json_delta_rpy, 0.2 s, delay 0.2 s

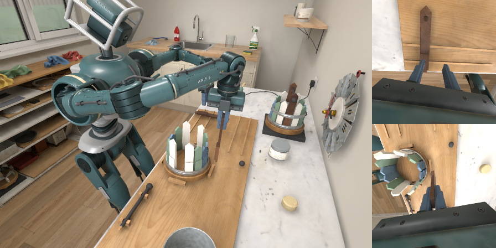R 536 -89 1123, -3 1 -100, 99 12 -3, 8. L 358 349 981, 6 -8 -99, -15 -99 7, 43. Base. Camera 637 -705 1501, -30 80 -53, 93 36 2

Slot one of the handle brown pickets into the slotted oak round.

{"right": {"position": {"x": -33.2, "y": -26.5, "z": -5.1}, "rotation": {"roll": 0.1, "pitch": 0.0, "yaw": 22.3}, "grip": 0.00}, "left": {"position": {"x": -1.2, "y": 1.8, "z": -18.5}, "rotation": {"roll": 0.3, "pitch": 0.2, "yaw": 0.3}}}
